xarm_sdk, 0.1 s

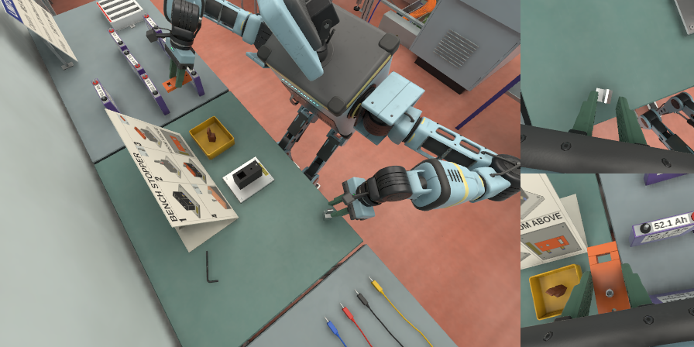R 449 -329 194, 46 -7 -88, -16 -99 0, 39. L 362 338 75, 36 -29 -89, -62 -78 0, 26. Base. Camera 671 345 810, -28 -31 -91, -73 68 -1
right.set_servo_cartesian([449.4, -329.4, 193.6, -179.8, -27.8, -9.3])
right.set_gripper_position(301)
left.set_servo_cartesian([361.6, 337.9, 75.5, 179.7, -27.4, -38.4])
left.set_gripper_position(201)
base.move(0.0, 0.0, 0.0)

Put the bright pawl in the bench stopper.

right.set_servo_cartesian([449.4, -329.4, 193.7, -179.8, -27.8, -9.3])
right.set_gripper_position(0)
left.set_servo_cartesian([367.9, 332.9, 60.5, 179.7, -27.4, -37.9])
base.move(-0.1, -0.1, 0.0)
